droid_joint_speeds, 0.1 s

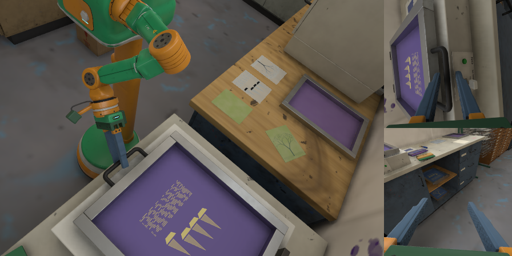R joints -15 38 48 112 -79 88 -42, 345 -261 1067, 62 65 -44, 66 -73 -15, 80. L joints -45 120 15 133 -132 87 68, 322 397 1017, 27 68 -68, 0 -71 -71, 30. Torso joints 877. Camera 537 602 1665, -56 -17 -81, -60 75 26

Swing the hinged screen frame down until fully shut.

[0.00, 0.00, 0.00, 0.00, 0.00, 0.00, 0.00, 0.00, 0.07, 0.00, 0.01, 0.03, 0.06, 0.03, -0.03, 0.63, 0.000]
